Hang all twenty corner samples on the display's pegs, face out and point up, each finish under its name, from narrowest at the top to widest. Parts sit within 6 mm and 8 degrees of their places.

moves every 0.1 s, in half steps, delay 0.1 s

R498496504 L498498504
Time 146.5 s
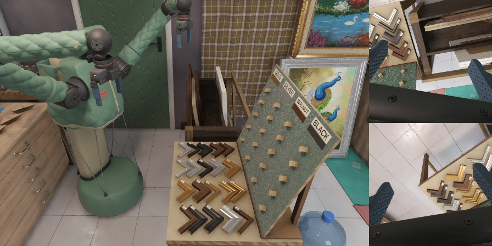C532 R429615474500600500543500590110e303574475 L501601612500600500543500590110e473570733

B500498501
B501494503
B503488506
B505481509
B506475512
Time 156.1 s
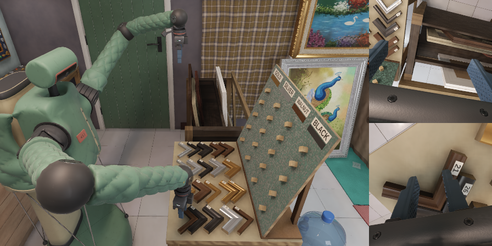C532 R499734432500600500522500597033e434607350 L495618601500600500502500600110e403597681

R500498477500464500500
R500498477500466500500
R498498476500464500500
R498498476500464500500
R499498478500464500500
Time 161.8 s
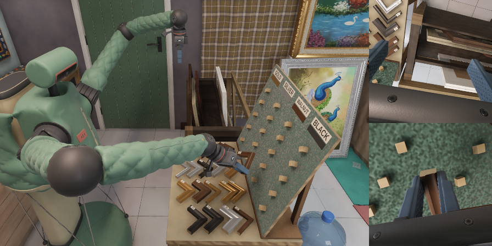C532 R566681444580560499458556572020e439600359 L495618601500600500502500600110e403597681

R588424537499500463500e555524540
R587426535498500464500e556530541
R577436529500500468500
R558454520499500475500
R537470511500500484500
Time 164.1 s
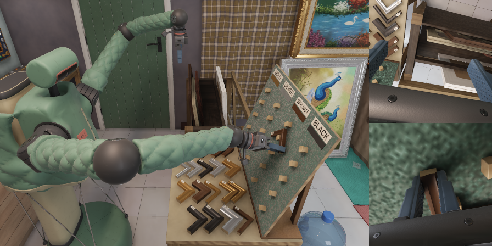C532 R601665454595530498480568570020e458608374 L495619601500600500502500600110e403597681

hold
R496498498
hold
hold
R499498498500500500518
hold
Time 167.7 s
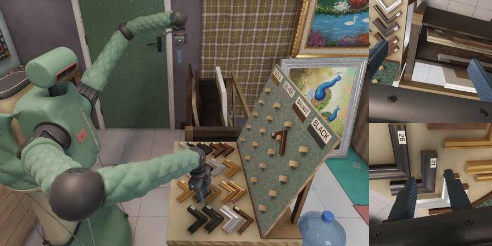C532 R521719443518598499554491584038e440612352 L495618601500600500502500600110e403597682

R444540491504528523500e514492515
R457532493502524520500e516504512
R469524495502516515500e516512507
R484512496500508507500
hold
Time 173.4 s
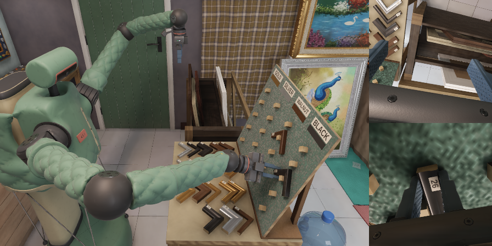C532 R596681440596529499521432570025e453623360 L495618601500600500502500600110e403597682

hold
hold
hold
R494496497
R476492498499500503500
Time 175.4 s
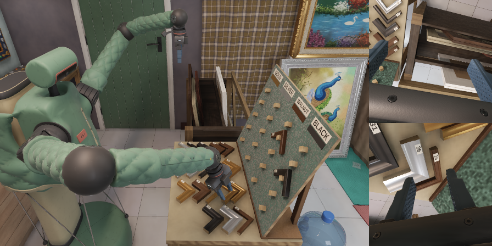C532 R545715441535594500567475570043e445603362 L495618601500600500502500600110e403597682

R430546499502500538500
R434544499501500537500e524538502
R448540498499500531500
R465530500501500522500
R482514501
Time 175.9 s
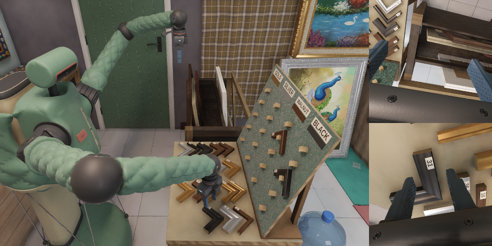C532 R528728441501600500571499570043e449611362 L495618601500600500502500600110e403597682

R493502500499500503500
hold
hold
R499530498
R499558498500502500500
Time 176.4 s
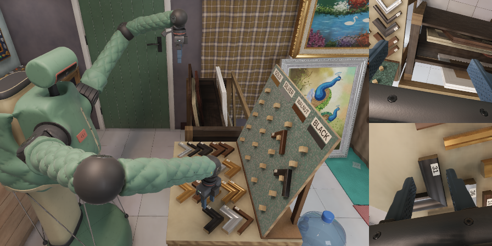C532 R527731442500600500571500570043e450612363 L494618601500600500502500600110e403597682

R498554497
R501532497
R499514498
hold
R497496499
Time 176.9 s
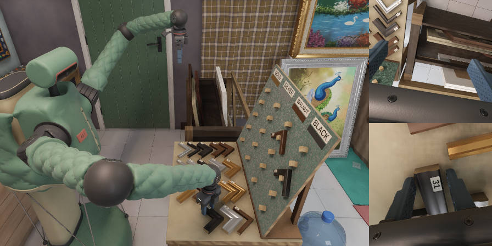C532 R527740441500600500572500570043e453615364 L495618601500600500502500600110e403597682

hold
R499498498500500500460
R499498498500500500460
R499498498500500500460
R497496499502500499465
R497494499
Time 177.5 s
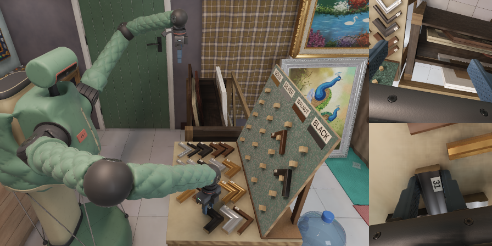C532 R527740441500600500572500570030e453615364 L495618601500600500502500600110e403597682

R499476498500500496500
R503454498498500489500
R520444498500500479500
R536446498500500468500e484482493
R549452497500500461500
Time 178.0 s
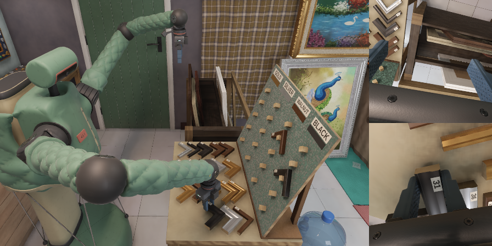C532 R529732441509600500572494570030e450610363 L495618601500600500502500600110e403597682

R558458496500500461500
R560462495499500463500
R561462497500500461500
R561460497500500461500
R561458497500500461500
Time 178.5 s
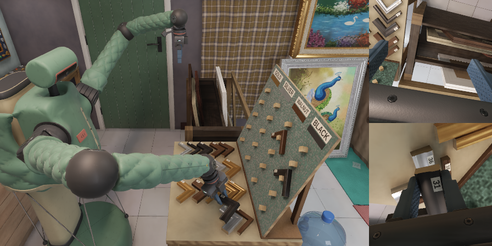C532 R545721441543590500565470570030e446606362 L495618601500600500502500600110e403597682

R558458496500500461500e508526493
R558458496499500459500e509538488
R557458495500500461500
R555456496500500461500
R555456496500500461500
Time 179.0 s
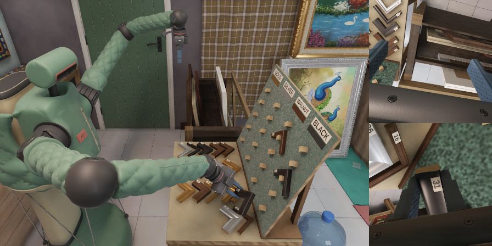C532 R563709440575566499548447570030e446613358 L495618601500600500502500600110e403597681

R555454496500500461500
R554456497498500462500
R551458496498500462500
R543466498500500468500e524536509
R530478499500500477500e524514518
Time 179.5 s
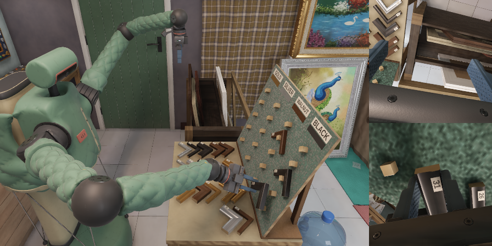C532 R577699439592539499529435570030e449623355 L495618601500600500502500600110e403597682

R514488501e519504517
R502494499500500496500e509504508
hold
hold
R499496498
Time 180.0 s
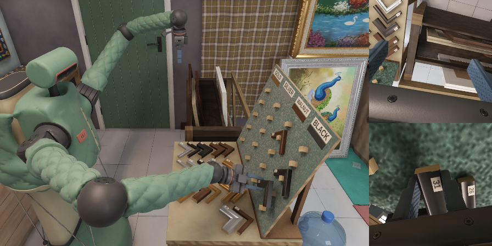C532 R581696439596529499521432570030e450624357 L495618601500600500502500600110e403597682

hold
R508500498
R527506498e524498525
R537510499498498501500e533496536
R534510499e530494536
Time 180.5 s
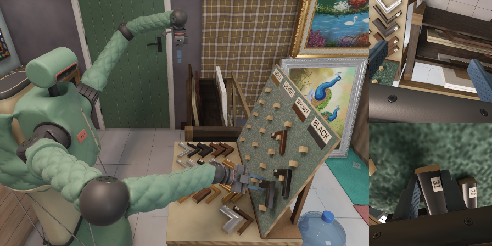C532 R584697439596529499521432570030e452624359 L495618601500600500502500600110e403597682

R523510496e526502529
R511506498e520502523
R501504497e517506518
Re511504512
hold
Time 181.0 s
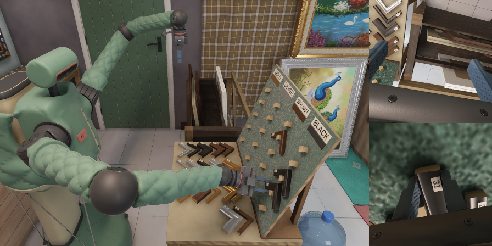C532 R590700439596529499521433571030e456622364 L495618601500600500502500600110e403597682

hold
R499500498503500501513
hold
R499498498500500500500
hold
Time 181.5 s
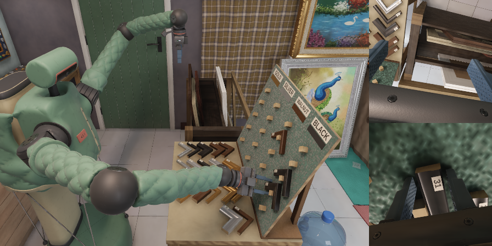C532 R590700439595530500521432570043e456622364 L495618601500600500502500600110e403597682

R486492499501500502500
R464488498501500506500
R439492506499500514500
R417506520500500528500
R407518531501500537500e491458512
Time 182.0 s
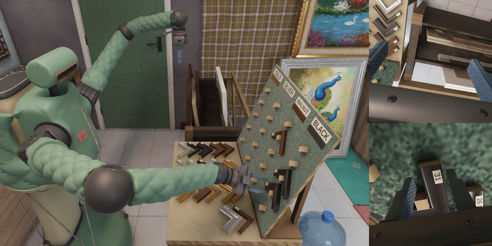C532 R581700441593537499527435571043e451615362 L495618601500600500502500600110e403597682

R405528539502500538500e495470512
R407536543500500539500e505468525
R410536543500500539500e510458538
R407534547500500539500e512458541
R404532546500500539500e513490522
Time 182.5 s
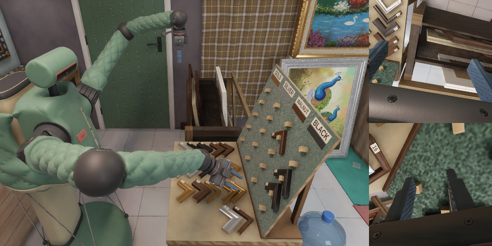C532 R558707451576565500546446570043e450606365 L495618601500600500502500600110e403597682

R402532546501500541500e516502519
R403534545501500541500
R404532546502500538500
R402530546500502539500
R403528545500500539500e526500533
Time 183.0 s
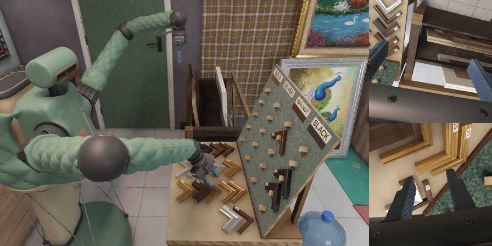C532 R532716464548588500562466570043e451601371 L495618601500600500502500600110e403597681

R402526546501500541500e529510530
R402528546502500538500e531518526
R402528546502500538500e535536521
R414528539501500537500e537552511
R437526527500500528500e532552507
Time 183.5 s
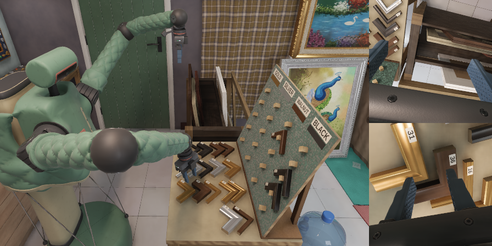C532 R504725478511599500571493570043e459605378 L495618601500600500502500600110e403597681

R462518515500500516500e524538505
R482506506
hold
hold
hold
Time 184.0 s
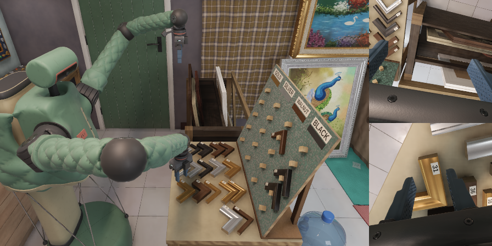C532 R497728481500600500571500570043e461609378 L495618601500600500502500600110e403597681

R499530498e518534503
R499558498501502502500e528558505
R499552498e525552504
R499530498e516532504
R497512499e510518506
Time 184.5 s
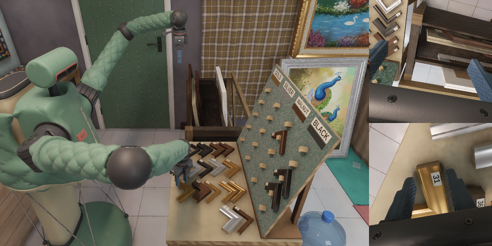C532 R497737481499600500572501570043e464617378 L495618601500600500502500600110e403597681

R497502499
hold
hold
hold
hold
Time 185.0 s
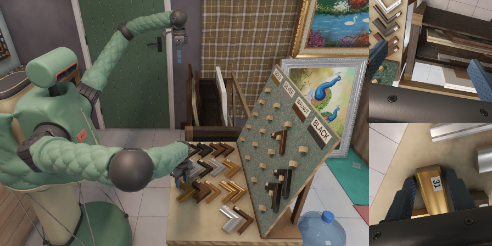C532 R497739481500600500572500570043e465618378 L495618601500600500502500600110e403597681

R497496499502500499460
R497496499501500497460
R499498498499500498460
R499498498500500500469
hold
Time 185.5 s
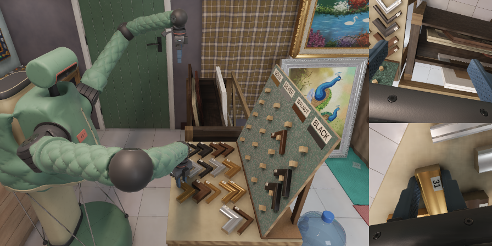C532 R497739481500600500572500570030e465618378 L495618601500600500502500600110e403597681

hold
R499486498499500498500
R500464500499500494500
R518446515500500484500e498486504
R543444538499500475500e513514511
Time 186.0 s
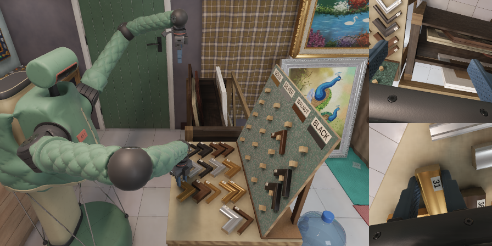C532 R498735481504600500572497570030e463615377 L495618601500600500502500600110e403597681

R542462536500500479500e519526512
R519484517501500490500e512520505
hold
hold
hold
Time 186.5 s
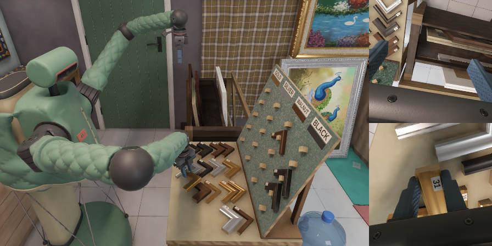C532 R505728487516599500571489570030e465617378 L495618601500600500502500600110e403597681

hold
hold
hold
hold
hold
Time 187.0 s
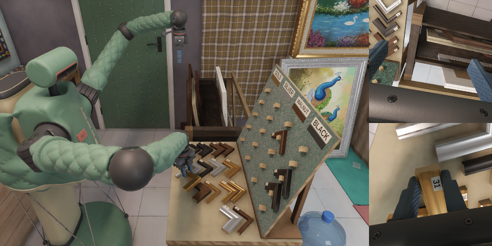C532 R505728487516599500571489570030e465617378 L495618601500600500502500600110e403597681

hold
R497496495
R497496490 B500501502
R496498489 B501503503
R495498487500502500500 B501503503
R497498483 B500503504
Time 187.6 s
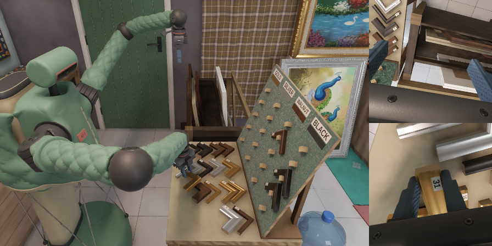C532 R505728487516599500571489570030e465617378 L494618603500600500501500600110e402597683

R495496475500502500500 B500505505
R494496474 B501506506
R493496472499502498500 B501506507
R494498469500504500500 B501506508
R493498465500504500500e486516471 B502507508
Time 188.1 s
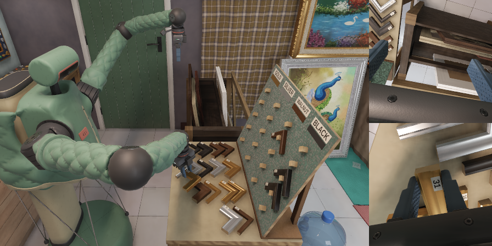C532 R505728487516599500571488570030e465617378 L493618609500600500499500600110e399597686

R492498463500504500500e484514472 B502508509
R492498458500504500500e481510472 B501508510
R490496459500504500500 B501509510
R489496453500504500500 B502510511
R491498452499504498500 B502510512
